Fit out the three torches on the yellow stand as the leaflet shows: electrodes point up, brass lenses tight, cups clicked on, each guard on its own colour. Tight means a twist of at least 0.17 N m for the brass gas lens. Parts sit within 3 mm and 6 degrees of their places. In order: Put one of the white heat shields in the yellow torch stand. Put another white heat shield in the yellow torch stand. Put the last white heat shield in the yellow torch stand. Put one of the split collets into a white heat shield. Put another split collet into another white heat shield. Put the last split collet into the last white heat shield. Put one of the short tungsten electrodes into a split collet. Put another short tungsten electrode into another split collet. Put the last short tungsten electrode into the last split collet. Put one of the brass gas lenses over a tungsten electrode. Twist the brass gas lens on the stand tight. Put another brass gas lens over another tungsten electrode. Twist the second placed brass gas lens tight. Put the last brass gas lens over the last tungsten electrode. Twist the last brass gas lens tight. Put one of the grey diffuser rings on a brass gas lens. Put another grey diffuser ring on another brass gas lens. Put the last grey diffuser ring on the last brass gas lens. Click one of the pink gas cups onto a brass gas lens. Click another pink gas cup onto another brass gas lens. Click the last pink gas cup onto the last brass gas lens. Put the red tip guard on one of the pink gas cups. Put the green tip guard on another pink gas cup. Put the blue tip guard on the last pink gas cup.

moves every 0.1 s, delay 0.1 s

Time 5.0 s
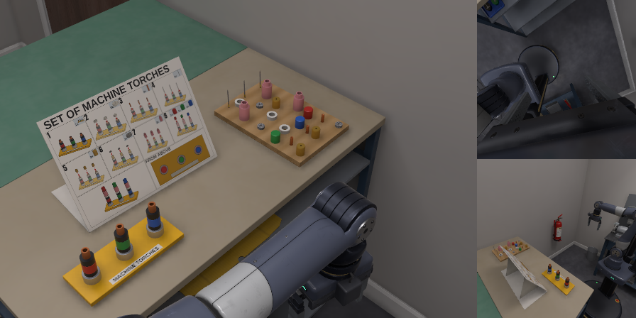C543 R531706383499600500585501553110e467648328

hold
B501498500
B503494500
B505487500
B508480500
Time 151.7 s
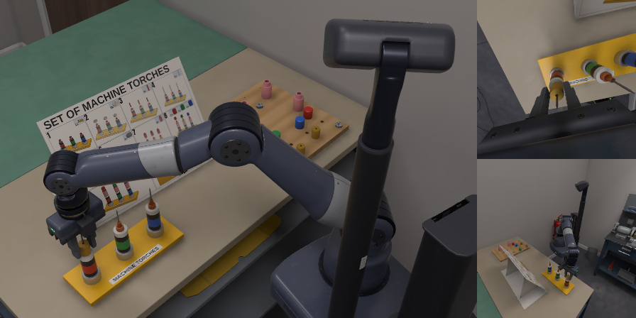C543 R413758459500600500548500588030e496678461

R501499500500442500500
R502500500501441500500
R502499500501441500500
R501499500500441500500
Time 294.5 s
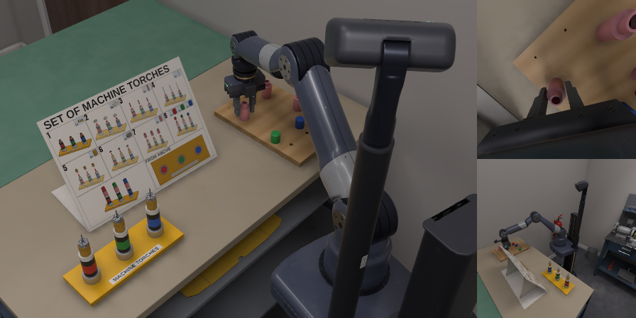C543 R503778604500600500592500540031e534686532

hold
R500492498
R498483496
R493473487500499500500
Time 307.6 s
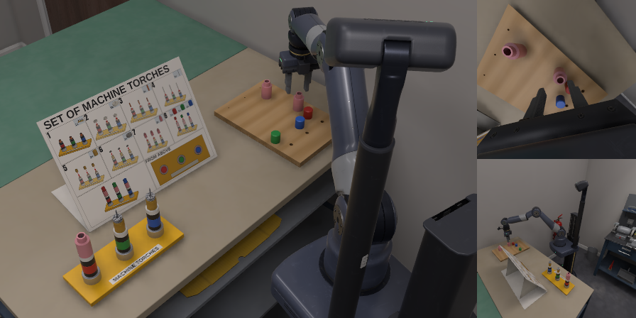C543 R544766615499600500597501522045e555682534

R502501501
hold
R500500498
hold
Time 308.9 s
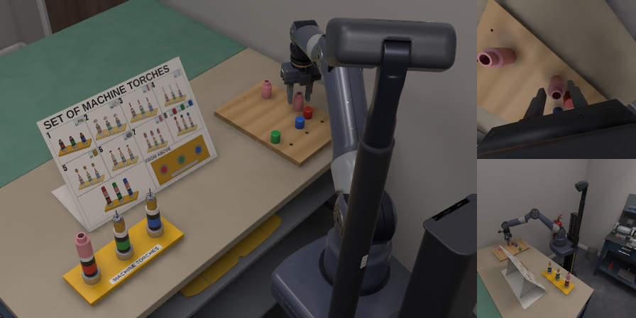C543 R545776615500600500597500522045e554685537

hold
hold
R500499499500500499460
R500499499500500499460
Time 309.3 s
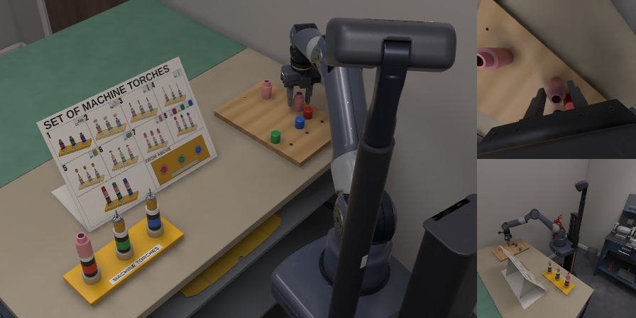C543 R545777615500600500597500522045e554685537

R500499499500500500460
R501499499500500501466
hold
R498494496500500500500
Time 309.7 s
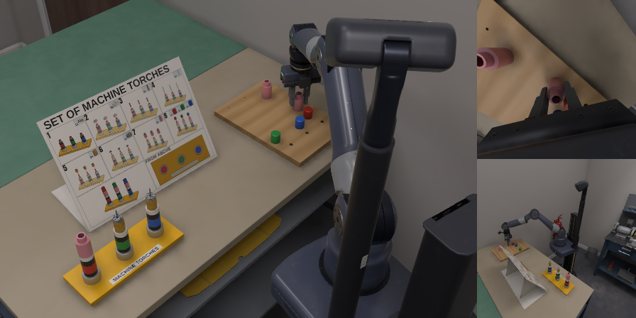C543 R545777615500600500597500522031e554685537

R494486491
R485480480500498500500
R476478468500495500500
R469479461500493500500
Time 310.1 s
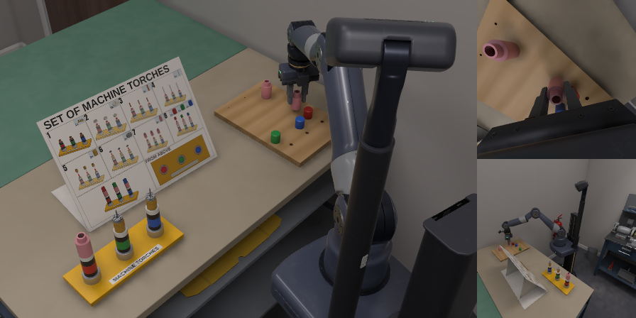C543 R540772609500600500597500524031e552677530

R467480458500492500500
R468482458500492500500
R468482458499491500500
R468483458499491500500
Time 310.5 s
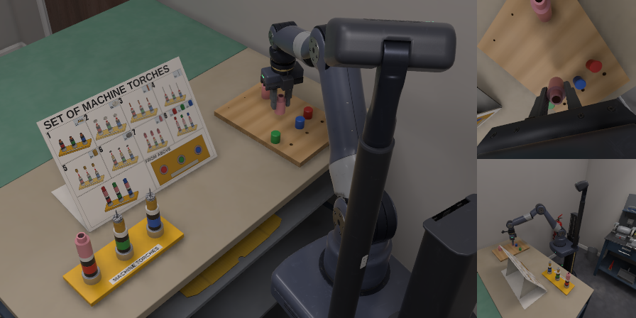C543 R523762590500600501593499538031e547666516

R467484458499491500500
R467484457500491500500
R468485459500491501500
R468485459499491501500
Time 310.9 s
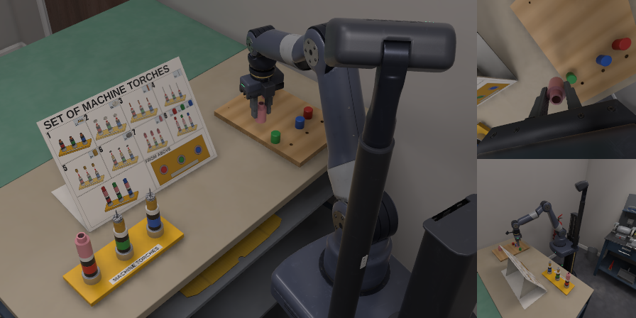C543 R509756572500600501587499550031e543659503

R467485458499491500500
R467486457500491500500
R467486457500491500500
R468486459499491501500
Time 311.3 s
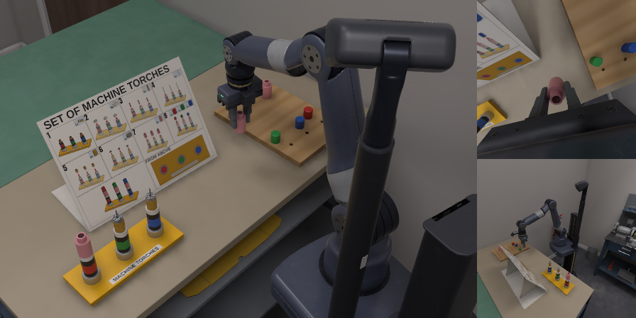C543 R495750555500600501580499560031e541655492

R468487459499491501500
R467487458499491500500
R467487458500491500500
R467488459500491501500
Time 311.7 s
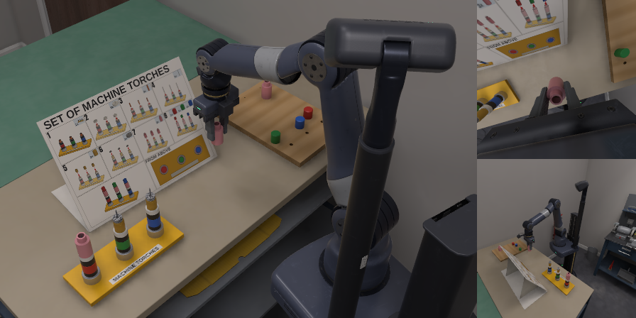C543 R480745537501600500571499570031e539653484

R467488458499491501500
R467488458499490500500
R467489458500491500500
R467490458500491501500
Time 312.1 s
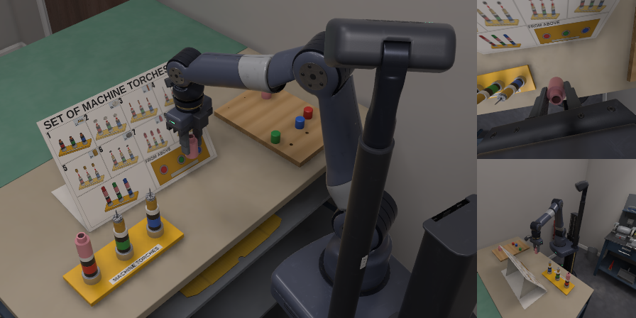C543 R465740519500600501560499580031e535653479

R466490458499491501500
R467491459499491500500
R467492458499491500500
R467493458500490500500
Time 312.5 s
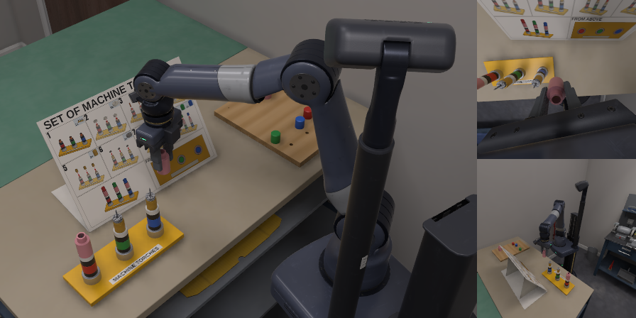C543 R450736501501600500549499587031e527656474

R467493458500491501500
R468497460499494501500
R470501462
R477508470
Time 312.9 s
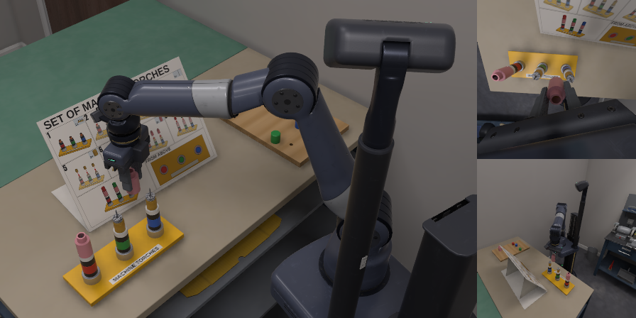C543 R435734483500600500539500592031e516661469

R488515483
R497518495
R500517499
R501512500
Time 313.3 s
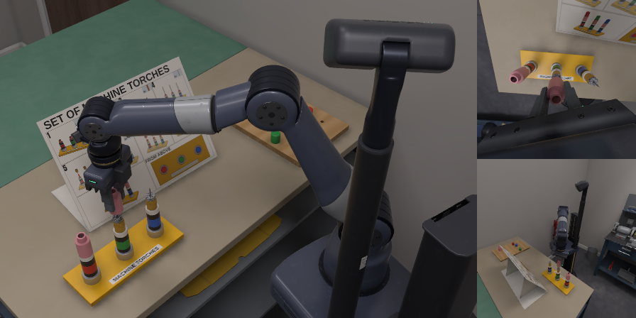C543 R430741476500600500539500592031e512663468

R501505500
hold
hold
hold
hold
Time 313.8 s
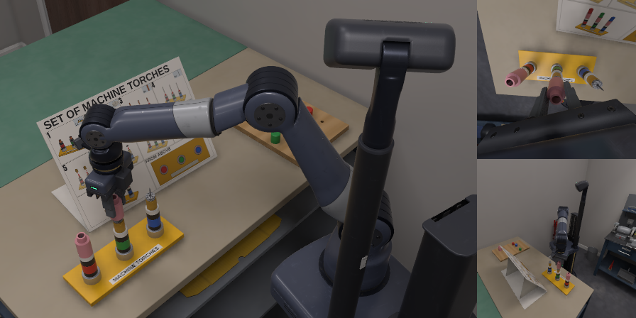C543 R429743476500600500539500592031e512664468

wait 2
R502501501
R502503501
R502504500
R501504500
R501505500
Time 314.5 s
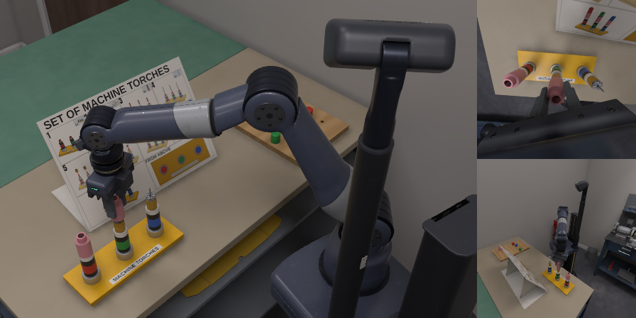C543 R430745476500600500539500592031e512664468

R501505500
R502504500
R502503500
R501503500
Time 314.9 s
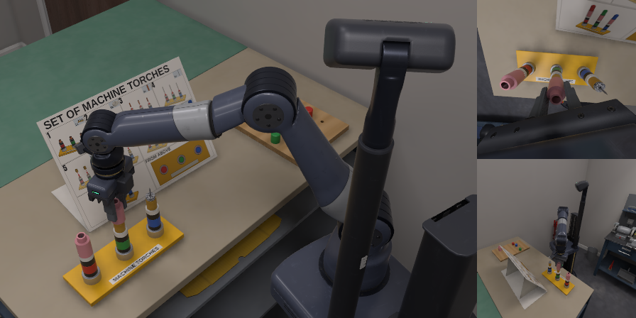C543 R430747476500600500539500592031e511664468

R501504500
R501504500
R501504500
R501505500
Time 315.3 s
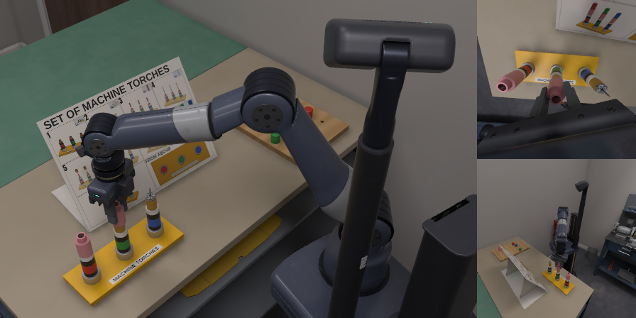C543 R430749476500600500539500592031e511665468

R501505500
R501504501
R502504501
R502505500
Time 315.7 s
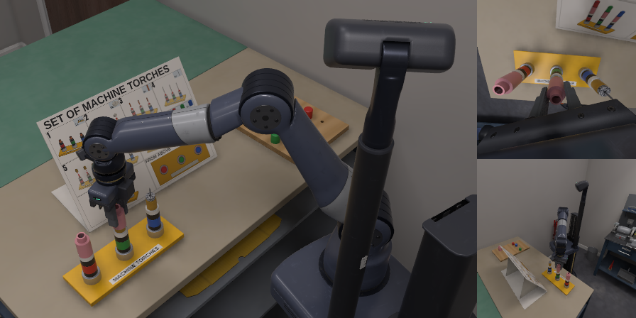C543 R430752476500600500539500592031e510665468

R501505500
R501505500
R501504500
R502502500
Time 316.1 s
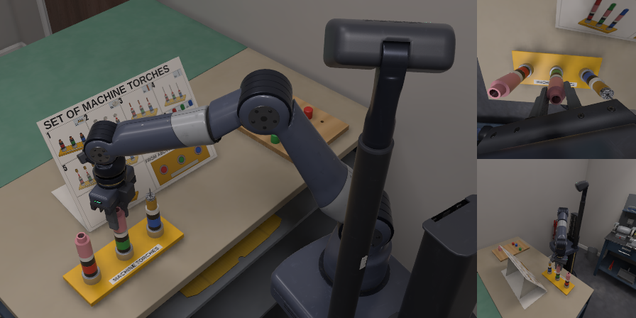C543 R430755476500600500539500592031e509666468

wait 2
R501501500
R501503500
R501505500
R502507500
R502509500
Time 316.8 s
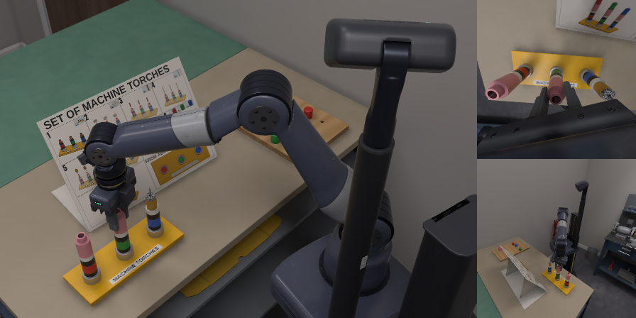C543 R430755476499600500539500592031e509666468

hold
R502507500500499499500
R502504501
R502501501
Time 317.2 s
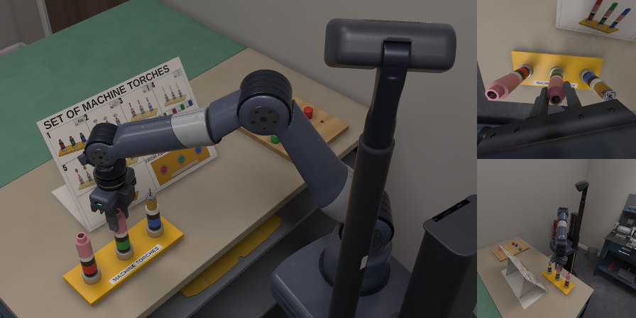C543 R429755476499600500538500592031e509666468

R502498501
R502497500
R502496500
hold
hold
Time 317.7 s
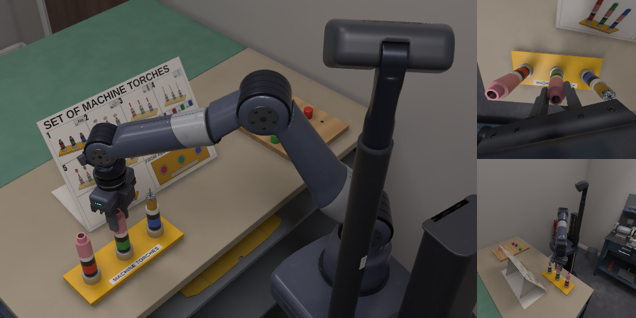C543 R429755476500600500538500592031e509666468

R502496501500500500511
hold
hold
hold
hold
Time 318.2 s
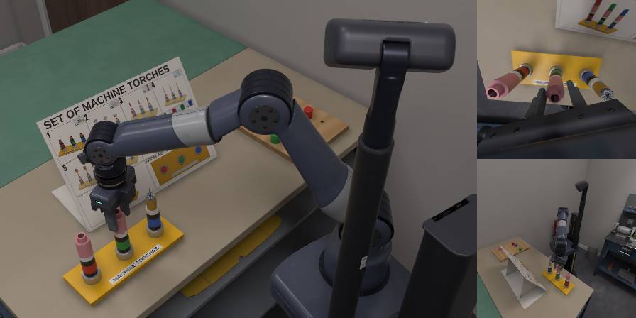C543 R430754476500600500538500592042e510665468

hold
hold
R501492500
R501483500
R504475504
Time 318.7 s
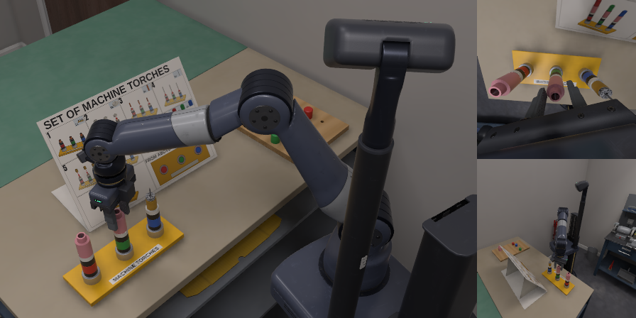C543 R430749476500600500538500593042e511665468

R508470511
R514471524500503500500
R521478537500505501500
R526486544501507501500
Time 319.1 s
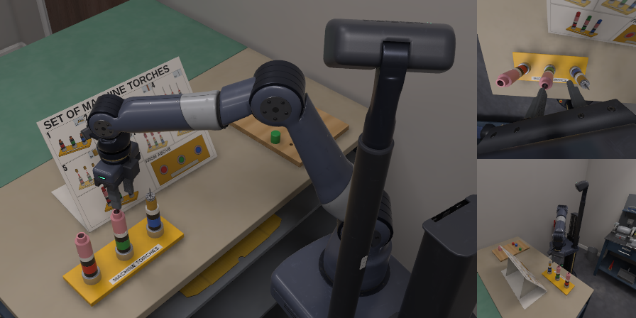C543 R435739486499600500542500591042e518660471

R527491546501508501500
R527496546501509501500
R528499547501509501500
R528500547501509501500
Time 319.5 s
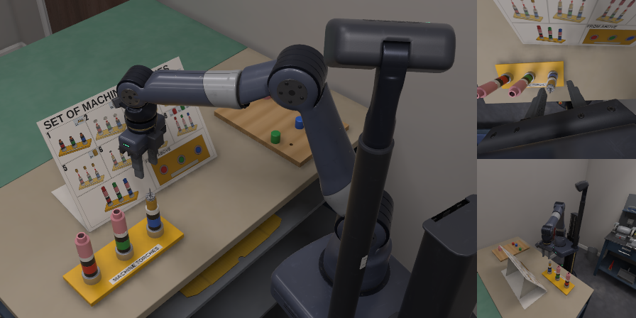C543 R447737506497600501553500585042e526657477

R528501546501509501500
R528502546501509501500
R527503546501509501500
R527504547502509501500
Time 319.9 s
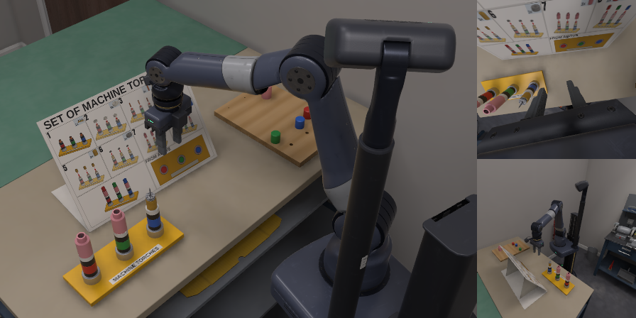C543 R459738526496600503564501577042e532655483

R527505547502509501500
R527505546501509501500
R528506547501509501500
R527506545502508501500
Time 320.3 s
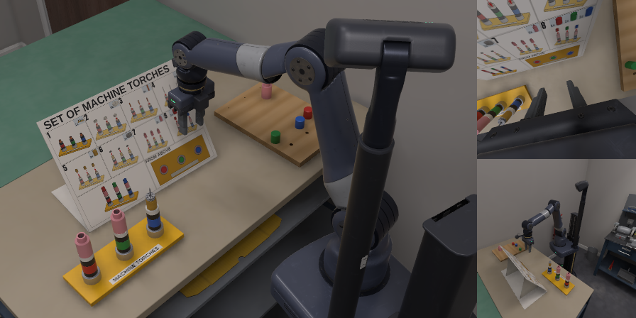C543 R471741547495600505574501567042e534656490

R527507546502509500500
R527508546502509500500
R527508546502509501500
R528508546502509501500
